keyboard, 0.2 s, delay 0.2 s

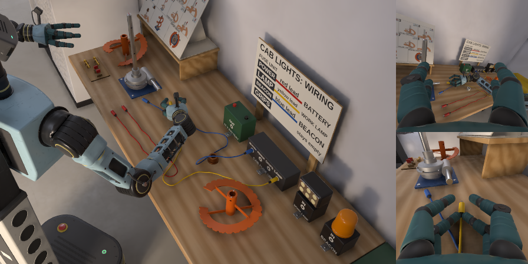R -94 1149 1282, -26 33 91, 96 0 28, 23, tips 19 -19 131, 19 20 131, -19 8 127, -19 -10 129. L -430 819 1269, 100 7 5, 7 -31 -95, 112, tips 19 66 131, 19 -66 131, -19 -66 131, -19 66 131. Base. Camera 1180, 1 72 70, 100 -1 0

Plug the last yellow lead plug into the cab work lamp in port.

R> d4 r32 s31 k4 e3 l1
